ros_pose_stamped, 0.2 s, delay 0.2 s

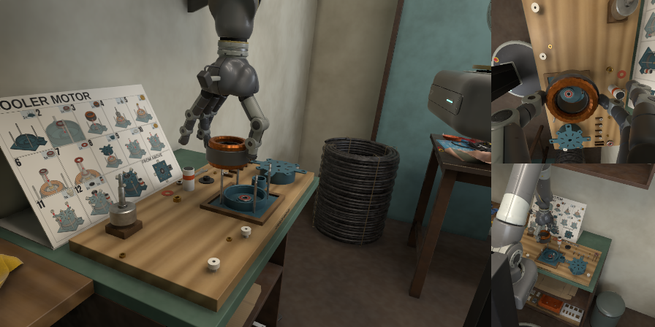R 537 23 189, 1 0 -100, 97 -24 1, 88, tips 0 -58 176, 30 98 175, 0 53 178, -30 98 175. Camera 305 635 379, 28 -90 -34, -95 -32 6
pose: {position: {x: 0.5371, y: 0.0228, z: 0.1886}, orientation: {x: 0.787, y: 0.618, z: 0.004, w: 0.000}}
gripper: {position: 0.0878}
thumb: {thumb_x: 0.0000, thumb_y: -0.0581, thumb_z: 0.1760}
index: {index_x: 0.0303, index_y: 0.0980, index_z: 0.1748}
middle: {middle_x: 0.0000, middle_y: 0.0530, middle_z: 0.1780}
ring: {ring_x: -0.0303, ring_y: 0.0980, ring_z: 0.1748}

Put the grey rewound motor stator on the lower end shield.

pose: {position: {x: 0.5120, y: -0.0358, z: 0.1726}, orientation: {x: 0.775, y: 0.632, z: -0.001, w: -0.001}}
gripper: {position: 0.0730}
thumb: {thumb_x: 0.0000, thumb_y: -0.0367, thumb_z: 0.1740}
index: {index_x: 0.0303, index_y: 0.0946, index_z: 0.1767}
middle: {middle_x: 0.0000, middle_y: 0.0204, middle_z: 0.1721}
ring: {ring_x: -0.0303, ring_y: 0.0945, ring_z: 0.1767}
